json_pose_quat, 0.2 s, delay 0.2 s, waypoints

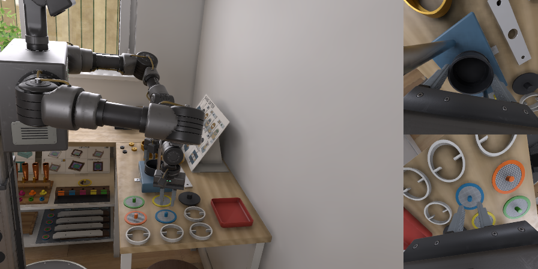R 469 -160 824, 0 0 -100, -94 34 0, 29. L 479 98 834, 0 0 -100, 65 -76 0, 91. Base. Camera 162 -1164 1556, 35 85 -39, 94 -32 13
{"right": {"position": [0.469, -0.160, 0.824], "rotation": [0.000, 0.576, -0.817, -0.002], "gripper": 0.029}, "left": {"position": [0.479, 0.098, 0.834], "rotation": [0.000, -0.937, -0.348, 0.001], "gripper": 0.091}, "base": [0.000, 0.000, 0.000]}

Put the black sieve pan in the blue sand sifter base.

{"right": {"rotation": [0.002, 0.575, -0.818, 0.002]}, "left": {"rotation": [0.000, -0.935, -0.355, 0.000], "gripper": 0.102}, "base": [0.000, 0.000, 0.001]}
